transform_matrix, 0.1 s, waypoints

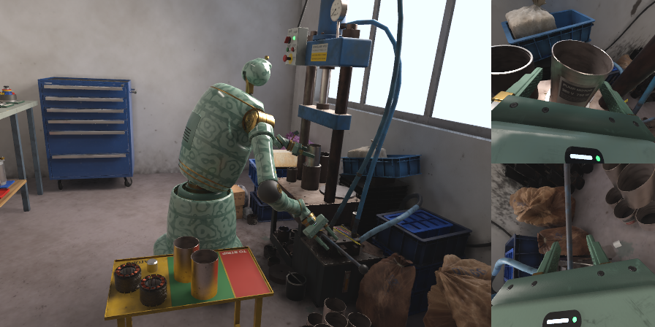R 470 -459 412, 51 -62 -59, -80 -11 -58, 50. L 695 100 666, 83 -48 -27, -50 -86 0, 110. Base. Camera -397 -1532 1141, 36 89 -28, 93 -36 5
right matrix: -0.296 -0.805 0.514 0.470 -0.773 -0.115 -0.624 -0.459 0.562 -0.582 -0.588 0.412; gripper: 0.050
left matrix: 0.231 -0.503 0.833 0.695 -0.139 -0.864 -0.484 0.100 0.963 -0.005 -0.269 0.666; gripper: 0.110
base: 0.000 0.000 0.000

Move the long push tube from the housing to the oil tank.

right matrix: -0.252 -0.780 0.573 0.462 -0.760 -0.207 -0.616 -0.426 0.599 -0.591 -0.541 0.412
left matrix: 0.235 -0.503 0.832 0.706 -0.139 -0.864 -0.484 0.094 0.962 -0.002 -0.273 0.663
